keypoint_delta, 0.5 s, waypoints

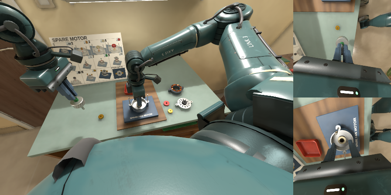R -40 386 309, 0 100 1, 22 1 -97, 39. L -263 258 228, 0 100 0, 0 0 -100, 7. Base. Head -29 50. Camera 482, 0 76 64, 100 0 0

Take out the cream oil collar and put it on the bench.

R501533500 L500499500500501507500501493 E500500
